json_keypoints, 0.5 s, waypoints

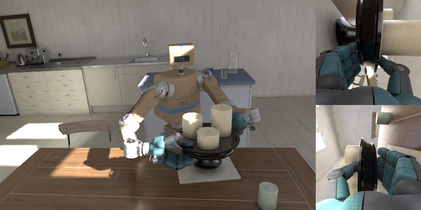R 669 -528 155, 68 73 -4, -2 -4 -100, 45, tips 0 -34 180, 43 37 184, 14 37 184, -14 37 184, -43 37 184. L 638 -277 156, -16 -99 -6, 2 -7 100, 46, tips 0 33 178, 43 -38 184, 14 -39 184, -14 -39 184, -43 -38 184. Camera 1375 -1186 736, -76 55 -34, 61 79 -7
{"right": {"points": [587.9, -615.6, 160.2, 669.9, -526.2, 187.5, 668.5, -528.9, 122.2], "thumb": [0.0, -33.8, 179.6], "index": [42.7, 37.4, 183.8], "middle": [14.2, 37.5, 183.8], "ring": [-14.2, 37.4, 183.8], "little": [-42.7, 37.4, 183.8]}, "left": {"points": [656.5, -159.1, 163.6, 638.2, -279.5, 188.9, 637.1, -275.2, 123.5], "thumb": [0.0, 32.9, 178.4], "index": [42.7, -38.5, 184.0], "middle": [14.2, -38.5, 184.0], "ring": [-14.2, -38.6, 184.0], "little": [-42.7, -38.4, 184.0]}}

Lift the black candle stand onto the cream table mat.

{"right": {"points": [573.2, -636.3, 144.1, 656.4, -549.0, 166.4, 655.9, -550.3, 115.8], "thumb": [0.0, -9.8, 171.6], "index": [42.7, 23.5, 180.6], "middle": [14.2, 23.3, 180.7], "ring": [-14.2, 22.4, 180.7], "little": [-42.7, 22.3, 180.7]}, "left": {"points": [649.2, -180.0, 149.5, 628.0, -299.2, 168.5, 627.8, -296.5, 118.0], "thumb": [0.0, 13.9, 172.4], "index": [42.7, -24.3, 180.6], "middle": [14.2, -24.3, 180.6], "ring": [-14.2, -24.3, 180.6], "little": [-42.7, -22.6, 180.5]}}
